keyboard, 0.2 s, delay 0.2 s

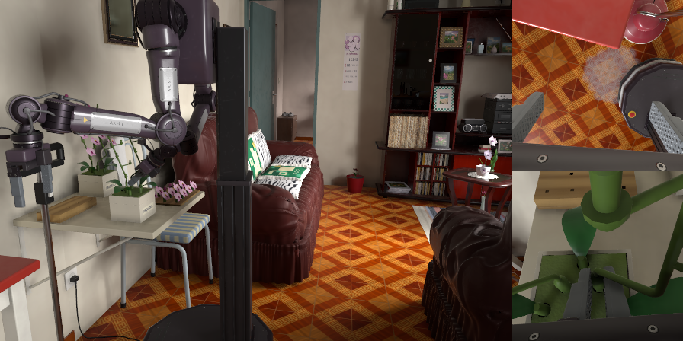R -479 408 1522, -72 68 12, 15 -1 99, 12. L -544 290 957, 0 100 0, 4 0 100, 110. Base. Camera 542, 0 23 97, 100 0 0

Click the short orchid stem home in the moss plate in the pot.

R> f4 x12
